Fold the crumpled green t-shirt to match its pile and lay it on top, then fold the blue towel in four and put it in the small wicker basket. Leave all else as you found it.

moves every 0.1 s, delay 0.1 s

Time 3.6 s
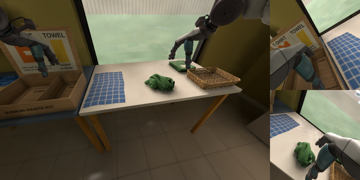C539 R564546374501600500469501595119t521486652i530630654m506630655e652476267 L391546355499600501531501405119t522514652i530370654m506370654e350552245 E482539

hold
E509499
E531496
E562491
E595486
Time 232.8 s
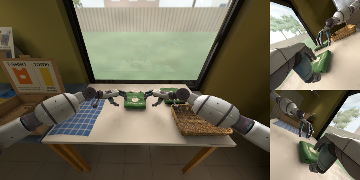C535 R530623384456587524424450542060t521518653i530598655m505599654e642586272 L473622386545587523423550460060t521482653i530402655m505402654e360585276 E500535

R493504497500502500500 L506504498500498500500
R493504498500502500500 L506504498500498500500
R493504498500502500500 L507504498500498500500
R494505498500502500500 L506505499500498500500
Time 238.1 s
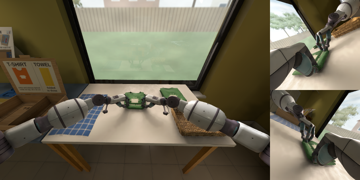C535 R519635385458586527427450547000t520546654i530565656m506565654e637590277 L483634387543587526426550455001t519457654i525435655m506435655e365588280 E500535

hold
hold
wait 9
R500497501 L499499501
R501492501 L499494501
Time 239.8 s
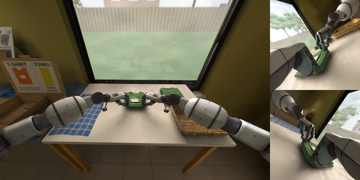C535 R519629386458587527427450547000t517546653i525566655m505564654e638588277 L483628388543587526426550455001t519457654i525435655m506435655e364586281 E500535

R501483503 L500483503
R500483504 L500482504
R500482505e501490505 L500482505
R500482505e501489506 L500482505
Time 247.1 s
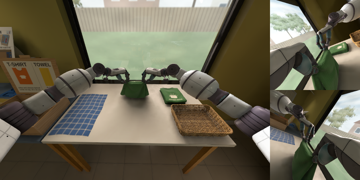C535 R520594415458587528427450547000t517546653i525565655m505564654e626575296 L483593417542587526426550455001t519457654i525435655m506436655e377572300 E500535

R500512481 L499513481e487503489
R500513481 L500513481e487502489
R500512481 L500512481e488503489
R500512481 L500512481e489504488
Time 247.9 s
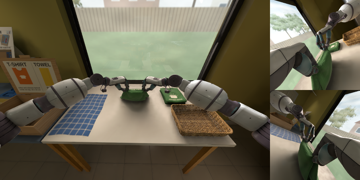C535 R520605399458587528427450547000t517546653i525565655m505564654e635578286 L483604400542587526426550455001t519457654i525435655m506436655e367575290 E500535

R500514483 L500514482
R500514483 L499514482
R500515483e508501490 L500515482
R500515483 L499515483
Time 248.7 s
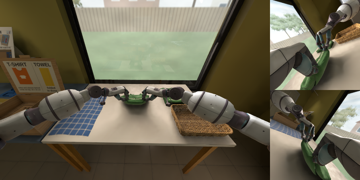C535 R520617384458587527427450547000t517546653i525566655m505564654e641581278 L482616386543587526426550455001t519457654i525435655m506436655e361578281 E500535

R500515483 L500516483
R500515483 L499514483
R499515483 L499515483
R500515483 L500515483
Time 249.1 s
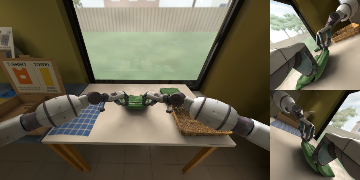C535 R519624376458587528427450547000t517546653i525566655m505564654e644583272 L482623378543587526426550455001t519457654i525435655m506436655e357580276 E500535

R500515483 L500515483
R500515483 L499514484
R500512487e504500494 L499513487
R500508491 L500509491
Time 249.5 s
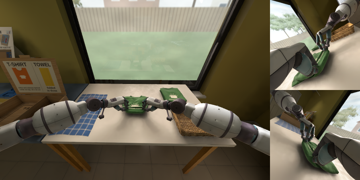C535 R519630370458587528427450547000t517546653i525566655m505564654e646585269 L482629372543587526426550455001t519457654i525435655m506436655e355581273 E500535

R500505495 L500504495
L500501498
hold
hold
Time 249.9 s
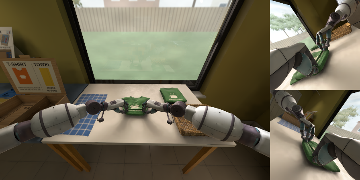C535 R519632367458587528427450547000t517546653i525566655m505564654e647585267 L482631369543587526426550455001t519457654i525435655m506436655e355582271 E500535

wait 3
Rt506519493i503485495m501499498 Lt505479492i503514494m500502497
Rt504498498i503505499m500512500 Lt503500498i503494500m499488500
Rt503480500i503521500m500524501 Lt502516500i503482500m499482500
Rt503477500i502526499m500520500 Lt502520500i503481499m500476500
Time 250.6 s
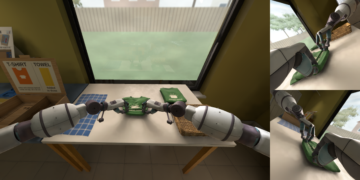C535 R519632367458587527427450547009t520543652i528570655m506575654e647585267 L482631369543587526426550455011t521459653i528429655m506426654e355582271 E500535

Ri502523499m500515500 Lt501520500i503477499
Rt501492500i501510499m500507500 Lt500508500i501487500m500491500
Rt500499500i500502500 Lt500501500i500494500
hold
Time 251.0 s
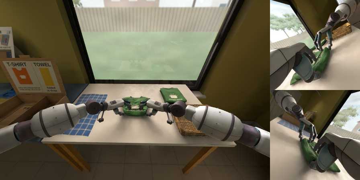C535 R519632367458587527427450547046t521525653i530591655m506591654e647584267 L482631369543587526426550455046t522475653i530409655m506409655e355582271 E500535

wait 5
R503500497 L498500497
R506499494 L495500494
R509498491 L490498492e492493492
R512497491 L487497491
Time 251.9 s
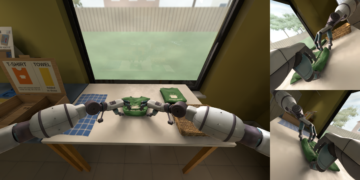C535 R521632366458587527427450547046t521525653i530591655m506591654e648584266 L481631368543587526426550455046t522475653i530409655m506409655e354581270 E500535

R515496493 L486496493
R515495496 L485496496
R516490501498501498500 L482490501498499502500
R518485504496501496500 L480485504497498504500
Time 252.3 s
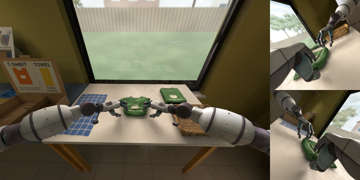C535 R527630363459587527427450547046t521525653i530591655m506591654e652580261 L474629365542587526426550455045t522475653i530409655m506409655e349578265 E500535

R520477510496502494500 L477478509496498506500
R521473514496502493500 L476474513495498507500
R518473519495502493500 L479474517495498507500e498479508
R513480522495502493500 L485481519495498507500e503483514
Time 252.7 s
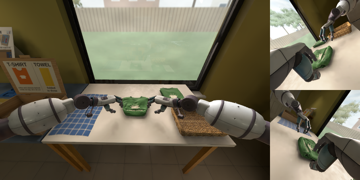C535 R537620368467592523425460552046t521525653i530591655m506591654e654573263 L464620369534592522424540450045t522475653i530409655m506409655e347569266 E500535

R506489526495503493500 L494490523495497508500
R501496530494504492500e485494528 L499496528495497508500
R499499536494504492500e479494534 L502499535494497508500
R499500542494503492500e475495537 L502500541494496509500
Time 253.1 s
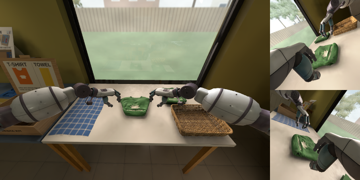C535 R539616379478596516424473559046t521525653i530591655m506591654e647570275 L461616380523596516422527444045t522475653i530409655m506409655e353566277 E500535

R499501547494503492500e470496540 L503500547494496509500
R499499550494504492500e466495541 L503499550495497508500
R499499543496503493500e469494535 L503499544496497507500
R499500532497502495500 L501500533497498505500
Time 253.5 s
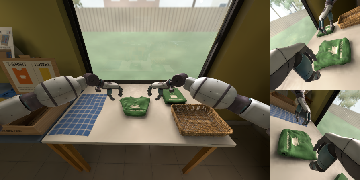C535 R539616396488599508424486564046t521525653i530591655m506591654e637568288 L461616397512599508422514439045t522475653i530409655m506409655e363564290 E500535

R500500516499501497500 L500499517499499503500
R500498505 L500498505
hold
hold
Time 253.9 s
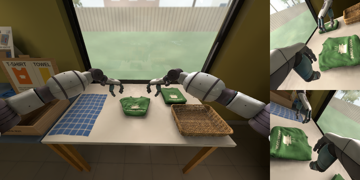C535 R539616405493600505425491565046t521525653i530591655m506591654e630567295 L461616406507600505423508437045t522475653i530409655m506409655e371563297 E500535

R499503501501498500500t500503500i500498500m500498500 L502503501501502500500t500497500i500502500m500502500
R497506503501495500500m500499500 L504506503501505499500i500501500m500501500
R494509505500491501500t500508499i500495499m500498499 L507508504500509499500t500492499i500504499m500502499
R492511506500489501500t500501500i500499500m500499500 L508509504500511499500t500499500i500501500m500501500
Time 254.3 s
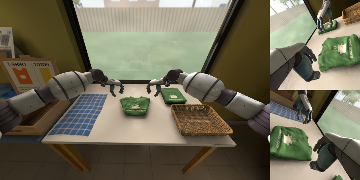C535 R539617405493600506422491562042t521527653i530589655m506590654e630568296 L462617406507600506421509440042t522473653i530410655m506410655e371564298 E500535

R492512506501488501500m500499500 L508510504501512498500i500501500m500501500
R494511506501488501500 L507511503501512498500
R494511504501488501500 L506511503501512499500e514507508
R495512504501488501500 L505511503501512499500
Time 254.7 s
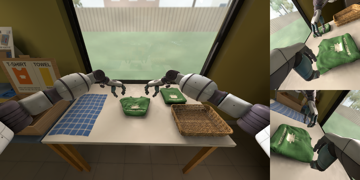C535 R535622408490599505412489546040t521528653i530588655m506589654e622573300 L466622408511599505411512457040t522471653i530412654m506411654e379569302 E500535

R497512503501488501500 L503511502500512499500
R498512502500489501500 L502512501500512499500
R498512501500492501500 L501511501500508499500
R500512501500496501500 L500512500500504499500
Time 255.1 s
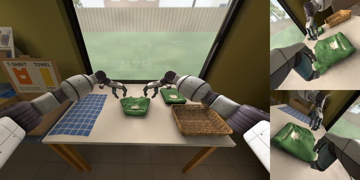C535 R534627409487599504405486530040t521528653i530588655m506589654e616577303 L467627409513599504405514473040t521472653i530412654m506411654e384573304 E500535

R500512500500498500500e497502501 L500512499500502500500
R500512500 L500512499
R500511500 L500512500
R501512500 L500513500
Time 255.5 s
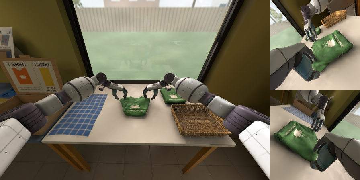C535 R534633409486599504405486527040t521528653i530588655m506589654e615579303 L468632409514599503404514476040t521472653i530412654m506411654e386576304 E500535

R500510500 L500510501
R500507500 L500507500
R500504500
Lt500501500
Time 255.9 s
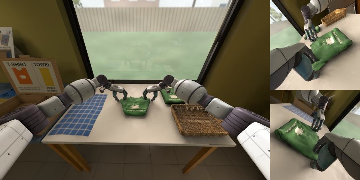C535 R534636409486599504405486527040t521528653i530588655m506589654e614580303 L467635409513599503404514476040t521471653i530412654m506411654e387577304 E500535

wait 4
Rt500501500i500499500m500499500 Lt501500500m500501500
Rt500504500i500495500m500496500 Lt500496500i500504500m500505500
Rt500505500m500495500
Ri500495500 Lt500496500i500504500m500505500
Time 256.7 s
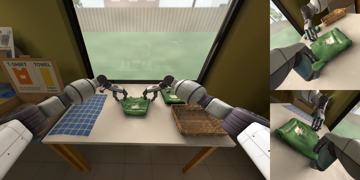C535 R534636409487599504405486527036t521530653i530586655m506587654e614580303 L467635409513599503404514476036t521470653i530413654m506414654e387577304 E500535

Rt500504500i500495500m500495500 Lt500496500i500504500m500505500
R500500500t500504500i500495500m500495500 Li500504500m500505500
Rt500504500i500494500 Lt500496500i500505500m500505500
Rt500504500i500494500m500495500 Lt500496500i500505500m500505500
